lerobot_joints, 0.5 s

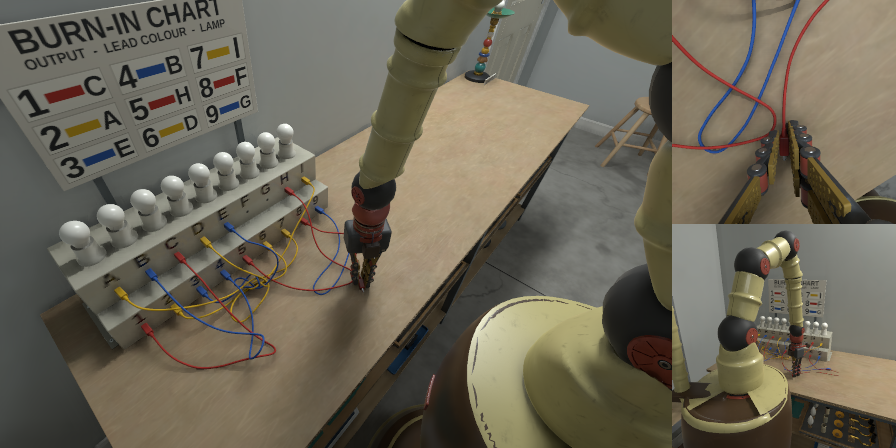R joints 27 22 35 111 1 11 -153, 415 -196 22, 1 0 -100, -82 -57 -1, 12. Torso joints 221. Base. Camera 279 290 688, 28 -66 -70, -91 -41 2
{"j1.pos": 27.3, "j2.pos": 22.4, "j3.pos": 34.7, "j4.pos": 110.5, "j5.pos": 1.2, "j6.pos": 11.4, "j7.pos": -153.4, "grip.pos": 9, "t1.pos": 221.2, "forward.pos": 0.0, "left.pos": 0.0, "turn_left.pos": 0.0}

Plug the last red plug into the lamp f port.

{"j1.pos": 22.0, "j2.pos": 15.7, "j3.pos": 34.2, "j4.pos": 116.6, "j5.pos": 0.5, "j6.pos": 13.2, "j7.pos": -139.3, "grip.pos": 0, "t1.pos": 221.2, "forward.pos": -0.1, "left.pos": 0.0, "turn_left.pos": 0.0}
